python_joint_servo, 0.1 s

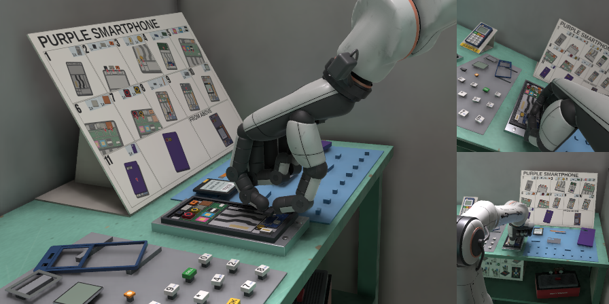R joints 4 -10 125 9 31 -15, 570 29 792, 3 18 -98, 100 -10 2, 0, tips 25 52 154, 26 80 157, 9 62 96, -14 59 85, -31 57 77. Torso joints 238. Base. Camera 281 654 1098, 47 -83 -30, -88 -47 -5
arm.servo_j([0.069, -0.168, 2.185, 0.150, 0.541, -0.262])
arm.gripper.move(0.000)
arm.move_thumb(0.025, 0.052, 0.154)
arm.move_index(0.026, 0.080, 0.157)
arm.move_middle(0.009, 0.062, 0.096)
arm.move_ring(-0.014, 0.059, 0.085)
arm.move_little(-0.031, 0.057, 0.077)
torso.move(0.238)
base.move(0.000, 0.000, 0.000)

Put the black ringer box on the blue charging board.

arm.servo_j([0.071, -0.168, 2.185, 0.156, 0.541, -0.268])
arm.move_thumb(0.025, 0.055, 0.153)
arm.move_index(0.026, 0.078, 0.157)
arm.move_ring(-0.014, 0.058, 0.086)
arm.move_little(-0.030, 0.057, 0.078)
